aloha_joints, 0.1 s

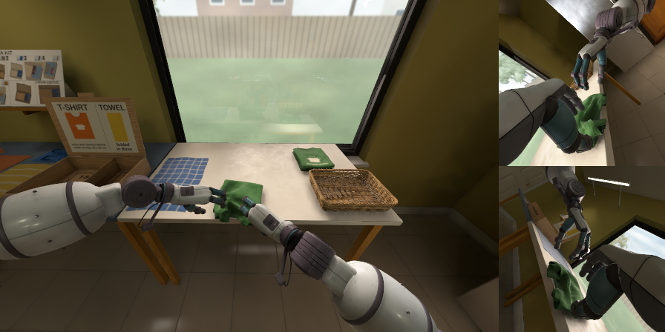R joints 42 40 -39 131 5 -34 11, 633 -13 79, 70 23 -67, 38 68 63, 60, tips 21 18 153, 30 98 154, 5 98 155. L joints 90 66 -77 118 94 -26 -45, 663 143 90, 38 -26 -89, -17 93 -34, 60, tips 21 -18 153, 30 -98 155, 6 -98 155. Torso joints 413. Base. Head 0 35. Camera 232 0 582, 82 0 -57, 0 -100 0
[1.577, 1.152, -1.337, 2.060, 1.649, -0.459, -0.784, 0.50, 0.021, -0.018, 0.153, 0.030, -0.098, 0.155, 0.006, -0.098, 0.155, 0.734, 0.690, -0.689, 2.285, 0.081, -0.596, 0.198, 0.50, 0.021, 0.018, 0.153, 0.030, 0.098, 0.154, 0.005, 0.098, 0.155, 0.413, 0.000, 0.000, 0.000, 0.000, 0.609]

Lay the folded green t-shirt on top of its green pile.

[1.606, 1.139, -1.344, 2.049, 1.619, -0.517, -0.637, 0.51, 0.021, -0.017, 0.153, 0.030, -0.098, 0.155, 0.006, -0.098, 0.155, 0.705, 0.652, -0.645, 2.293, 0.094, -0.642, 0.258, 0.50, 0.021, 0.018, 0.153, 0.030, 0.098, 0.154, 0.005, 0.098, 0.155, 0.413, 0.000, 0.000, 0.000, -0.001, 0.609]
